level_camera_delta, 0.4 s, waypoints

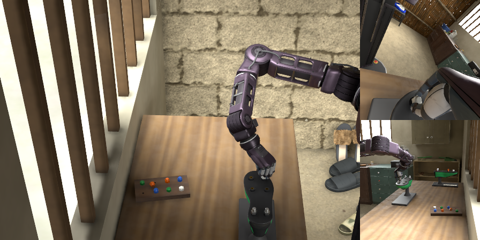R 239 1284 1453, 0 100 1, 78 0 -63, 4, tips 12 27 104, 13 49 105, 6 36 57, -8 34 51, -18 33 46. Base. Camera 1451, -1 59 81, 100 3 0

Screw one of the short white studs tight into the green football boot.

R499500500500589500497t504518494i504480491m500501497r500500497l500500498 B500500500
